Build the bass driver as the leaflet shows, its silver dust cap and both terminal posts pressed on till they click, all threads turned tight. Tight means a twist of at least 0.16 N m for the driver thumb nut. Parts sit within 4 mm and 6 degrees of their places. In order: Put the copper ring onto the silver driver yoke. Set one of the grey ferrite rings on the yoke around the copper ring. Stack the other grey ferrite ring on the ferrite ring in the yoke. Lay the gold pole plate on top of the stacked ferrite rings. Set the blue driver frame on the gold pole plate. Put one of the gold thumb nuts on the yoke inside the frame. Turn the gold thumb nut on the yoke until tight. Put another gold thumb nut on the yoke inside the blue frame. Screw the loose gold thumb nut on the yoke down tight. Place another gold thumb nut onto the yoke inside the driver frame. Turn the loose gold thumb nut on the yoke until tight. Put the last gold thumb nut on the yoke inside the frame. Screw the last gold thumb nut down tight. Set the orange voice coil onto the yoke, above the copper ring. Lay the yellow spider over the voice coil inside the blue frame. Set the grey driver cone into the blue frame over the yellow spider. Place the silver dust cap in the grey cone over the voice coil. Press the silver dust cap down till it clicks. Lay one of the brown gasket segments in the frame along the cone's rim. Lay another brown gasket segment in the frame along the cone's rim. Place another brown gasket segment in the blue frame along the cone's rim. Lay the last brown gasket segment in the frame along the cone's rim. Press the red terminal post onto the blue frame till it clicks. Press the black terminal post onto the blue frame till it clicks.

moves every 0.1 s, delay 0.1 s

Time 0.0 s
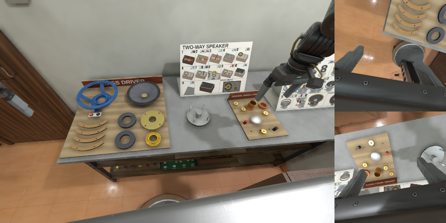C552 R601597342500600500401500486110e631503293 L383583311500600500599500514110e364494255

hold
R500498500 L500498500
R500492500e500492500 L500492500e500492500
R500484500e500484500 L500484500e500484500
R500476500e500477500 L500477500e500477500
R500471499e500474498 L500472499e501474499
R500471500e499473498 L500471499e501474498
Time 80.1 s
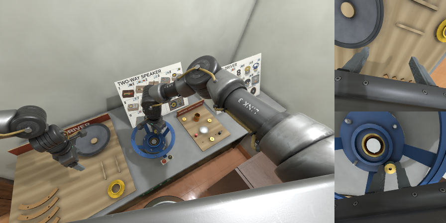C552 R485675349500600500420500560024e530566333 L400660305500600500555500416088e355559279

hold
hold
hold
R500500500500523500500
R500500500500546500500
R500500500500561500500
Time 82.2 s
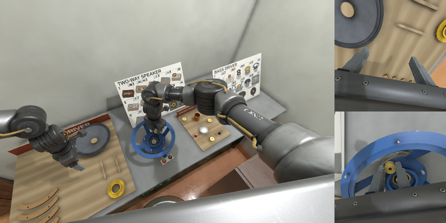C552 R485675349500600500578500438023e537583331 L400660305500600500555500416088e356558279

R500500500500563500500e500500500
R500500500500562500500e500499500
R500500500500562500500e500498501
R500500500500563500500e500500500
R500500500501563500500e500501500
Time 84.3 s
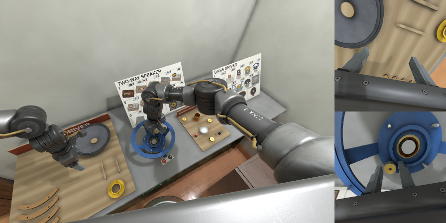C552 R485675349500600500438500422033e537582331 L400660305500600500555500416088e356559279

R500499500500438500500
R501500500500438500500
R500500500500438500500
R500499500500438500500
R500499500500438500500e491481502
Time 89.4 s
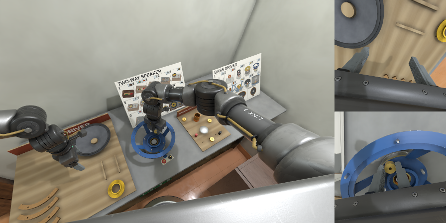C552 R485675349500600500578500438024e537584330 L400660305500600500555500416088e356559279

R500498500501563500500e500498501
R500499500500563500500e500498501
R500499500500562500500e500499500
R500498500500562500500e500499500
R500498500500563500500e501501500
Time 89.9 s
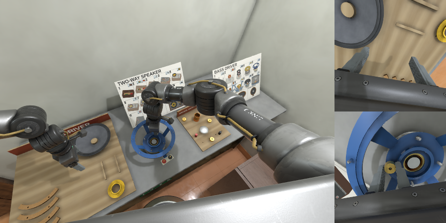C552 R485675349500600500487500401023e537583331 L400660305500600500555500416088e356559279

R500499500500563500500e500500500
R500499500500562500500
R500499500501560500510
R500499500501542500500
R500499499500523500500
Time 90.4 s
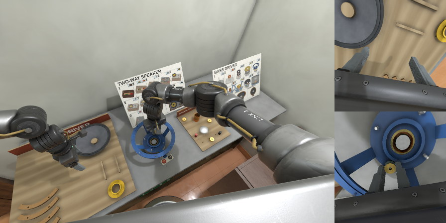C552 R485675350500600500408500460029e537586330 L400661305500600500555500416088e356559279

hold
hold
R500500500500500500500
hold
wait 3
R500500499500477500500e498488505
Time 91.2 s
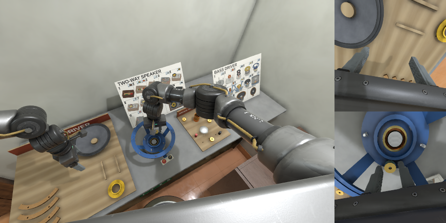C552 R485675349500600500402500480033e538587329 L400661305500600500555500416088e356559279

R500500499500454500500
R500499500500438500500e496478507
R500499500500437500500
R501499500500437500500
R501500500500438500500
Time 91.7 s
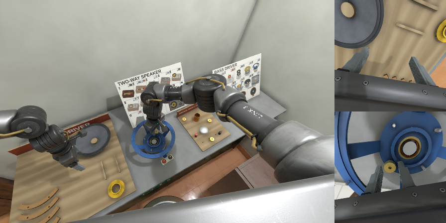C552 R485675349500600500446500416033e536580332 L400660305500600500555500416088e356559279

R501500501500438500500
R500500500500437500500
R500499499500438500500
R500499499500437500500
R500500500500438499500e490482500
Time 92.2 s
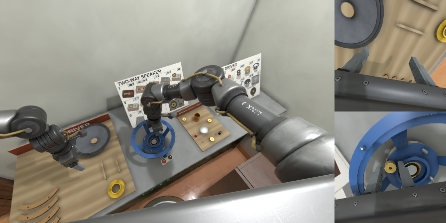C552 R485675349500600500544500410033e534574333 L400660305500600500555500416088e356559279

R500500500500437499500
R500500500500438500500e495490500
R500499500500438500500e499499501
R501499500500438500500e501502501
R501500500500437500500e500500500
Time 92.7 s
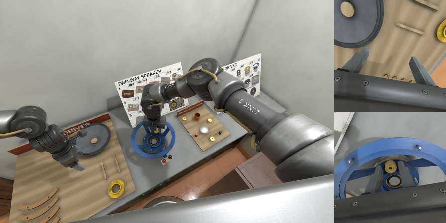C552 R485675349500600500600500493033e531568333 L400660305500600500555500416088e356558279

R501500500500438500500e502499500
R500500500500437500500e500500500
R500500500500437500500e501499500
R500499500500438500500e498499501
R500500500500437500500e501500500
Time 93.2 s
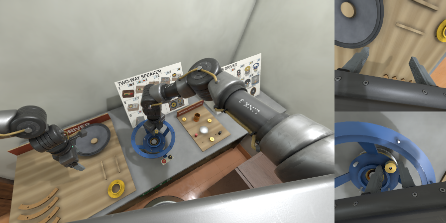C552 R485675349500600500557500582033e531568333 L400660305500600500555500416088e356559279

R500500500500437500500e500500500
R500500500500438500500e500501500
R500499500500437500500e501499500
R500499500500437500500e499500501
R500500500500441500467
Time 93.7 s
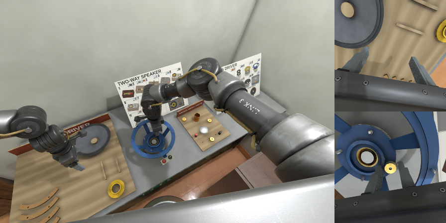C552 R485675349500600500458500591033e531568333 L400660305500600500555500416088e356559279

R500500500500458500500
R500499500500477500500
hold
R500500500500498500500
hold
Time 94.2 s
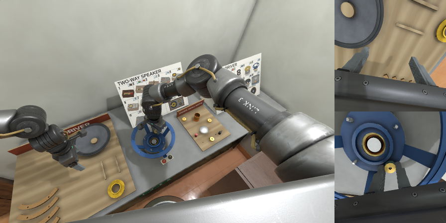C552 R485675349500600500419500559024e530565333 L400660305500600500555500416088e355558279

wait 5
R500501500
hold
hold
R500501500500523500500
R500501500500546500500
R500501500500561500500
R500501500500562500500
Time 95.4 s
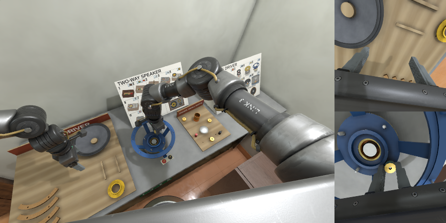C552 R485675349500600501446500584024e531567333 L400660305500600500555500416088e355558279

R500501500500563501500
R500501500500563501500
R500501500500563501500
R500501500500563500500
R500501500500563500500
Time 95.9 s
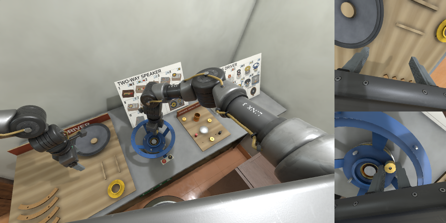C552 R485675349500600500545500589024e535575333 L400660305500600500555500416088e355558279

R500501500500563500500
R500501500500563500500
R500501500500563500500
R500501500500563500500e502509497
R500501500500563500500e501504498
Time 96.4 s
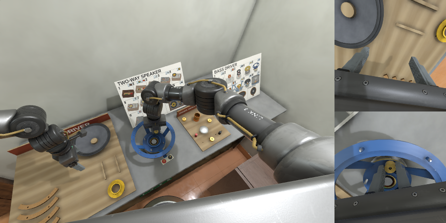C552 R485675349500600500600500507024e537583331 L400660305500600500555500416088e355558279

R500501500501563500500e500499500
R500501500501563500500e500499500
R500501500500562500500e500500500
R500501500500562501500e501500501
R500501500500562501500e500501501
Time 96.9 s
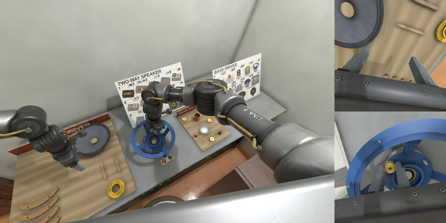C552 R485675349501600500557500418024e537584331 L400660305500600500555500416088e356559279

R500501500500563500500e499500500
R500501500500563500500e500502499
R500501500500563500500e500502499
R500501500500563500500e500500500
R500501500500562500500e500500500
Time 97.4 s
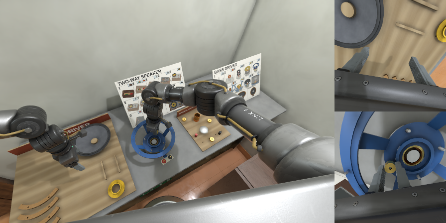C552 R485675349500600500457500410024e537584331 L400660305500600500555500416088e356559279

R500501500500562500500
R500501500500559500510e501508497
R500501500500542500500
R500501500501523500500
R500501500500508500500
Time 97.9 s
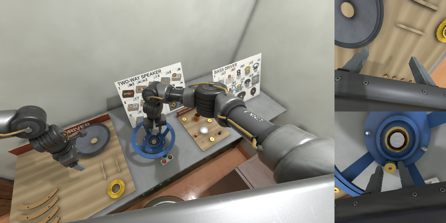C552 R485675349500600500403500476034e537586330 L400660305500600500555500416088e355559279

hold
R500499500500500500500
hold
hold
hold
hold
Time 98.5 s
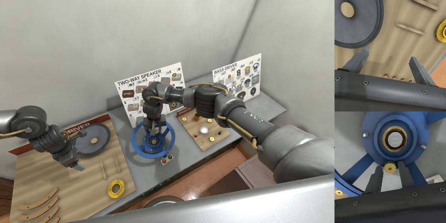C552 R485675349500600500402500479034e538586330 L400660305500600500555500416088e356559279

R500500500500479500500
R500500500500458500500
R500500500500445500500
R500500499500444500500
R500499500500444500500e496485505
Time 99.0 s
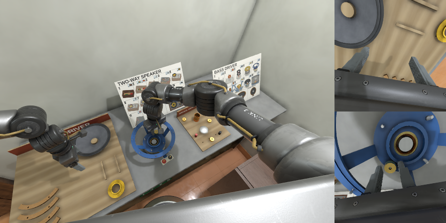C552 R485676349500600500426500433034e537584330 L400660305500600500555500416088e356559279

R500499500500444500500
R500499500500443500500
R500500499500443500500
R501500500500444500500
R501500500500447500467e493484503
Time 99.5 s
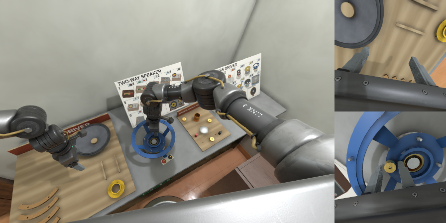C552 R485675349500600500511500401034e536577332 L400660305500600500555500416088e356559279

R500499500500462500500
R500499500500479500500
hold
R500500500500498500500
hold
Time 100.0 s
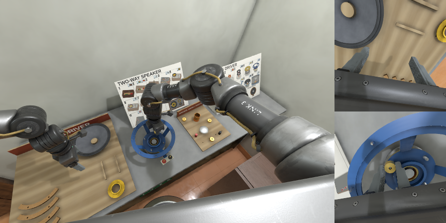C552 R485675349500600500554500416023e534573333 L400660305500600500555500416088e356559279

hold
hold
hold
R500500500500522500500
R500500500500544500500
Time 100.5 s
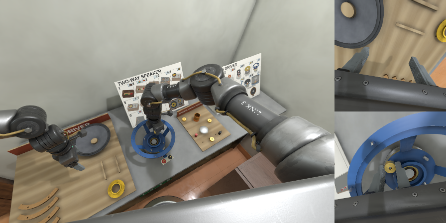C552 R485675349500600500553500415023e534573333 L400660305500600500555500416088e355559279

R500500500500558500500
R500500500500560500500
R500500500500560500500
R500500500500560500500
R500500500500560500500e504513496
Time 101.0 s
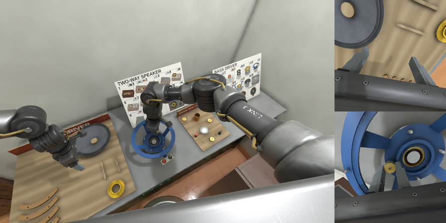C552 R485675349501600500463500407023e536580331 L400660305500600500555500416088e355559279

R500500500500557500500
R500500500500539500500
hold
hold
hold
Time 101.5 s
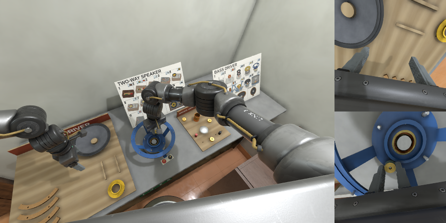C552 R485675349500600500415500447024e537584330 L400660305500600500555500416088e355559279

R500501499501501500510
hold
R500501499500501500500
R500500500
R500498500
R500490500e502490504
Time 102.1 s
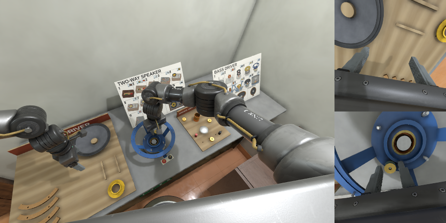C552 R485675349500600500415500448034e537585330 L400660305500600500555500416088e355559279

R500480500e503480508
R502466501500499500500e504463514
R505458503500497500503e509455515
R515455509500493500500
R524461515500489500500
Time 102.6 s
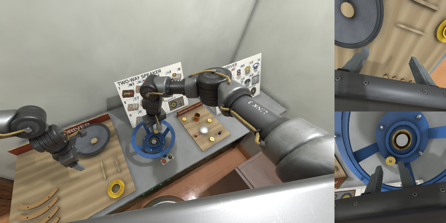C552 R485664350500600500416500446036e539573335 L400660305500600500555500416088e356559279

R533474521499484500500
R537489525499482500500
R539502526499481500500
R539511526500481500500
R539519525500480500500
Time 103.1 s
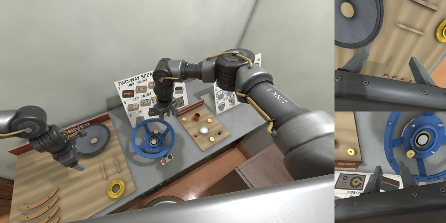C552 R500654359500600500431500427037e552563339 L400660305500600500555500416088e355559279

R539526524500481500500
R537532523500482500500
R535536523501483500500
R532536522501484500500
R528533519501485500500
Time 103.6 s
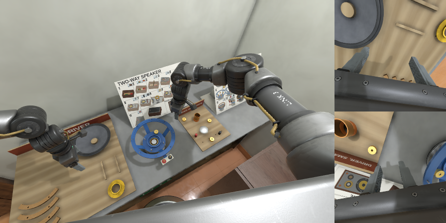C552 R518667371500600500457500410037e561568339 L400660305500600500555500416088e355559279

R521525515500488500500
R515518510500492500500
R508509505
R503503501501499500500
hold
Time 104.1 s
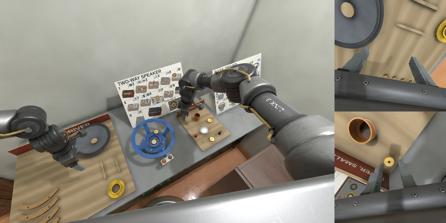C552 R528678377500600499473499404037e560575337 L400660305500600500555500416088e355559279

R500499500
hold
R500504501
R500512501500499500500
R500518500
